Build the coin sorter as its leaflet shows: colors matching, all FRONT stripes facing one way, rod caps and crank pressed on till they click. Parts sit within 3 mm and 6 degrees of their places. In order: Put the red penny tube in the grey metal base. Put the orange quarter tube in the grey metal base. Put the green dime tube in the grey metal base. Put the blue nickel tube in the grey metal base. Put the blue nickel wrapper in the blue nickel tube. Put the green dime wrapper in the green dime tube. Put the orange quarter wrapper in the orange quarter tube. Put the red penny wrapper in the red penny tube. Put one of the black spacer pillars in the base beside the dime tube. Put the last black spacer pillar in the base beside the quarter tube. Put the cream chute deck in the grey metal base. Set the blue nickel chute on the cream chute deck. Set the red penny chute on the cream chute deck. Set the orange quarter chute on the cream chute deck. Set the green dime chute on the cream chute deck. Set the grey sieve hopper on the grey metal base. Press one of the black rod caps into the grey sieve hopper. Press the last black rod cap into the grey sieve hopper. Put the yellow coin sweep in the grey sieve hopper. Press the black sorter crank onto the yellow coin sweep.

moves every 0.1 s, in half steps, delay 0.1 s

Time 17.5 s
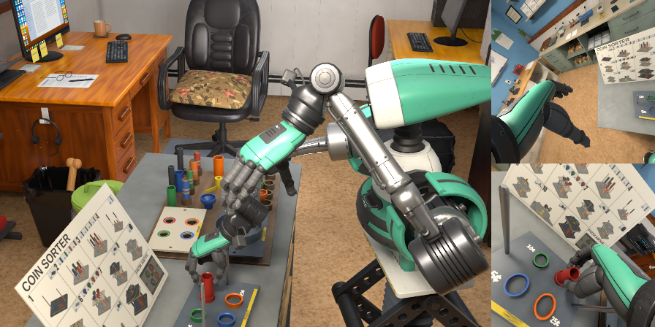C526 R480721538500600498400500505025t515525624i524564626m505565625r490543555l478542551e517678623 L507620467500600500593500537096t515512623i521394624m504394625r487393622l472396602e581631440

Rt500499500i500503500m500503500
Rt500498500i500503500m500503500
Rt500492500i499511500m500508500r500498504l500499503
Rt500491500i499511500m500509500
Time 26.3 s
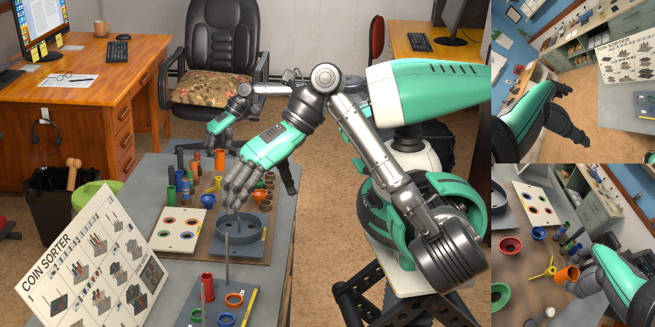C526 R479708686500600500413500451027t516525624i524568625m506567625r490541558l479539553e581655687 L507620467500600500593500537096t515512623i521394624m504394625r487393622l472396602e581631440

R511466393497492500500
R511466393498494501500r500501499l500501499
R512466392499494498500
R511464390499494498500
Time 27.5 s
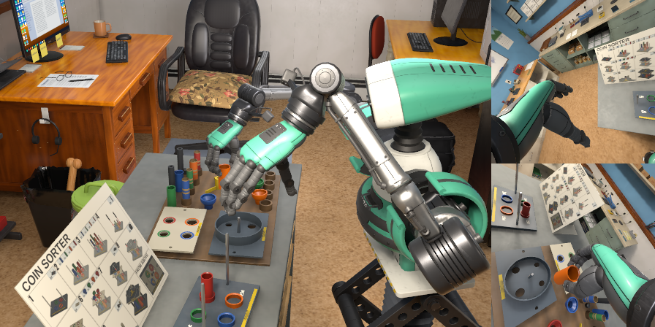C526 R487687615500600499421500439027t516525624i524568625m506567625r490542556l478542551e568658685 L507620467500600500593500537096t515512623i521394624m504394625r487393622l472396602e581631440

R511474390500494500500
R512476389500494500500e410514460
R511478387500492500500e411508454
R511476387500492500500e412504446
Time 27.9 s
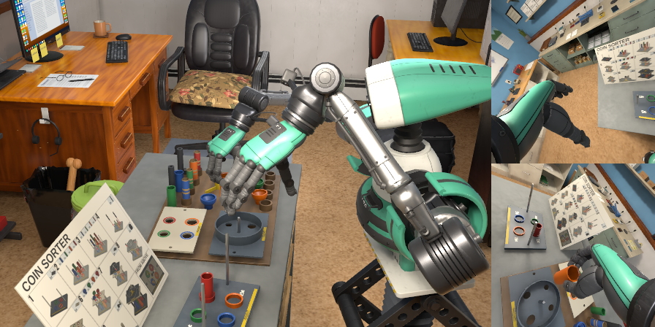C526 R490682592500600500424500435027t516525624i524568625m506567625r490542556l478542551e549662677 L507621467500600500593500537096t515512623i521394624m504394625r487393622l472396602e580631440

R512476389498494501500
R512480389498494501500
R512486389500494500500
R511488387500492500500
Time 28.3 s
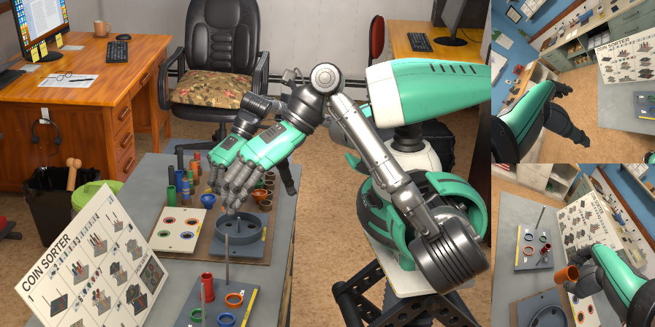C526 R492678569500600499427500431027t516525624i524568625m506567625r490542556l478542551e532662662 L508620467500600500593500537096t515512623i521394624m504394625r487393622l472396602e581631440

R513494386498492501500e439488416
R512504389498494501500
R512516392498494501500
R511540403498494501500
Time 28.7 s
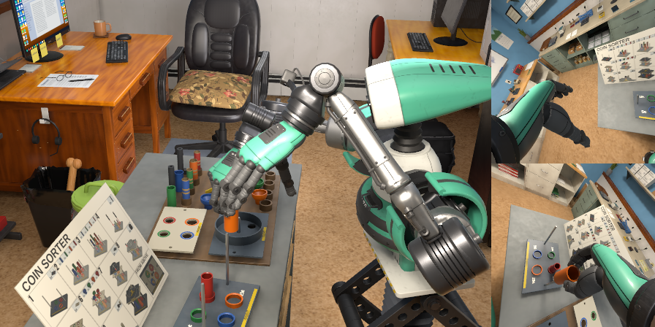C526 R494678548500600499430500428027t516525624i524568625m506567625r490542556l478542551e522660649 L507621467500600500593500537096t515512623i521394624m504394625r487393622l472396602e581631440

R509570423498494501500
R505594452498494501500
R502608480500492500500e504546499
R500608500500492500500e510544515
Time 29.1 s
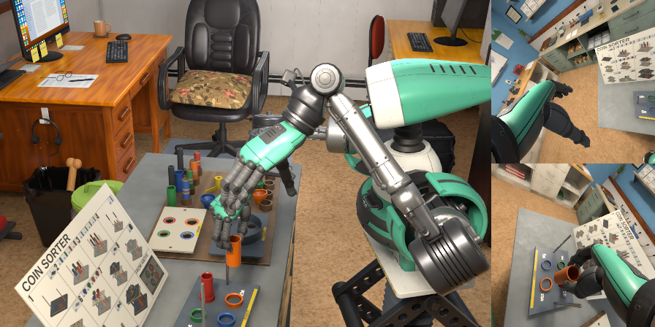C526 R496693534500600499434499425027t516525624i524568625m506567625r490542556l478542551e517665636 L507621466500600500593500537096t515512623i521394624m504394625r487393622l472396602e581631440

R501600504498494501500
R501578504498496501500
R501548502
R500526503
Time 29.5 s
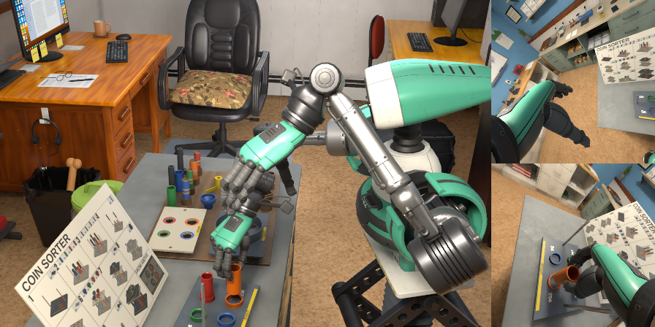C526 R496713534500600499437499422027t516525624i524568625m506567625r490542556l478542551e520675639 L507620467500600500593500537096t515512623i521394624m504394625r487393622l472396602e581631440

R500512500
R500504500
hold
hold
hold
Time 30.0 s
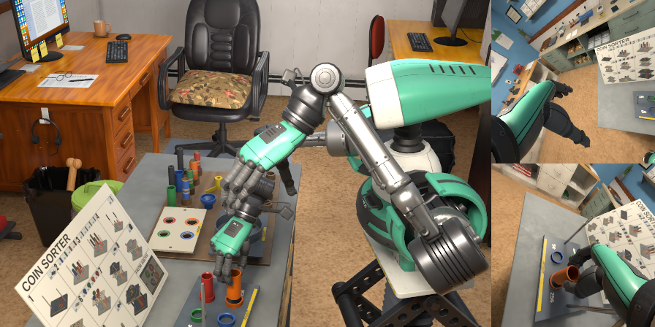C526 R496714534500600499437499422027t516525624i524568625m506567625r490542556l478542551e520676639 L507620467500600500593500537096t515512623i521394624m504394625r487393622l472396602e581631440

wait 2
R500502503
R500504503503500500500
R501508504
R500508503503500500500
R500510503503500500500
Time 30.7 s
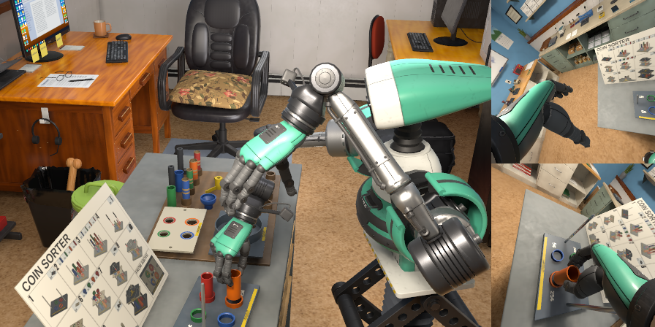C526 R496716535500600500437500422027t516525624i524568625m506567625r490542556l478542551e520676639 L507620467500600500593500537096t515512623i521394624m504394625r487393622l472396602e581631440

R500510500
R502512499
R502512499
R501510502
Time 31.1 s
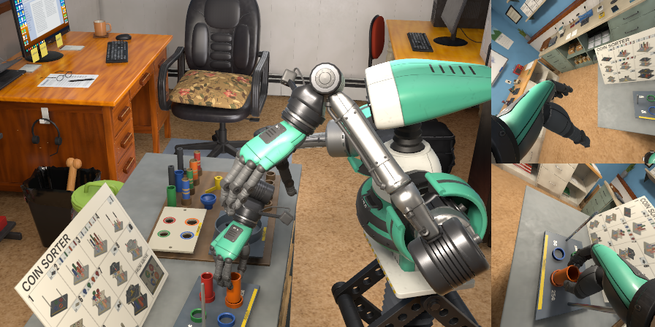C526 R496718535499600501437501422027t516525624i524568625m506567625r490542556l478542551e520677638 L507620467500600500593500537096t515512623i521394624m504394625r487393622l472396602e581631440

R501510502
R500510500
R500508500
R500506500
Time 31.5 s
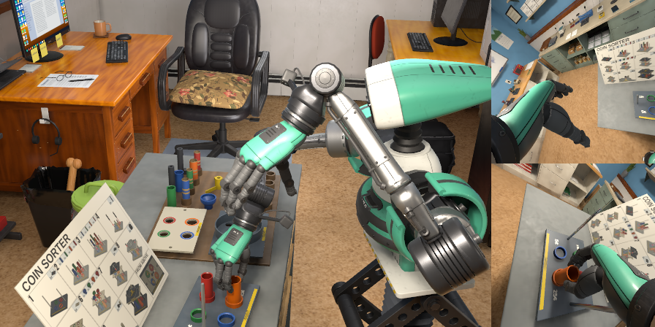C526 R496720535500600501437501422027t516525624i524568625m506567625r490542556l478542551e520678639 L507620467500600500593500537096t515512623i521394624m504394625r487393622l472396602e581631440

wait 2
Rt501511497i499496499m500495498
Rt500504500i500499500m500498500
Rt500499500i500501500m500501500
Rt500499500i500501500m500501500
Rt500498500i500502500m500502500
Rt500498500i500502500m500502500
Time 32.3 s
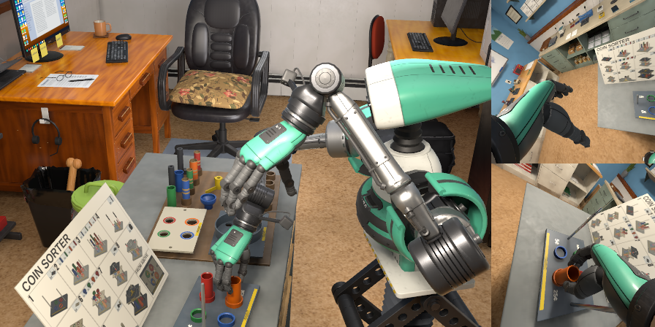C526 R496721535499600501437501422031t516523625i524570625m507568625r490542556l478542551e521678639 L507620467500600500593500537096t515512623i521394624m504394625r487393622l472396602e581631440

Rt500494500i500506500m500507500r500499502l500499501
Rm500507500r500497503
Rr500498506l501498505
Rt500499500l501499504
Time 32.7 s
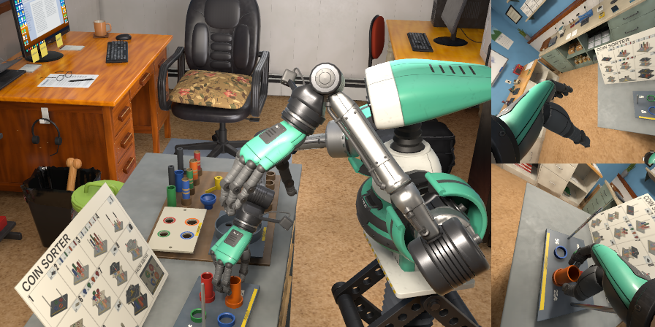C526 R496721535499600501437501422043t515518625i524575625m507575625r490540559l478541552e521678639 L507620467500600500593500537096t515512623i521394624m504394625r487393622l472396602e581631440

R500496500r500500503l501499506
R500486500r500500502
R500472500r500500502l500499504
R498448501r500500502l500500502
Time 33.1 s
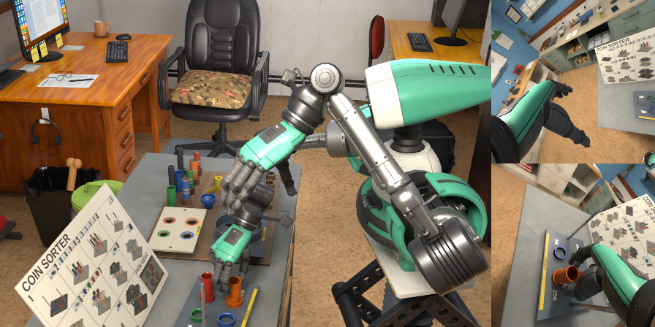C526 R496718535499600501437501422044t515517625i524575625m507576625r490540563l479539558e520677639 L507620467500600500593500537096t515512623i521394624m504394625r487393622l472396602e581631440

R498424504500498500500r500500502l500500501e493462501
R494406515500496500500r500500502e495452509
R486398530499496498500e499450521
R476406553499496498500
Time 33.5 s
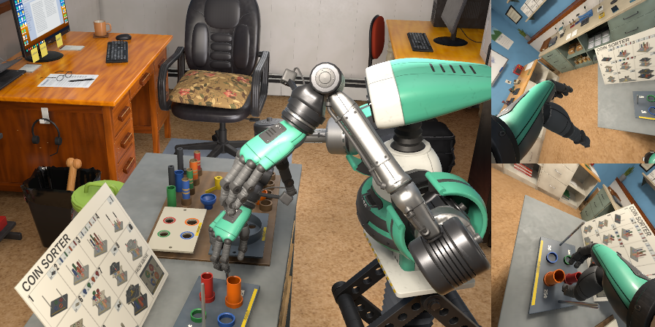C526 R495700538499600501439500421044t515517625i524575625m507576625r490540566l478539559e519669641 L507620467500600500593500537096t515512623i521394624m504394625r487393622l472396602e581631440

R466422575499494498500
R460448593500494500500
R454470602500496500500
R454490605500496500500
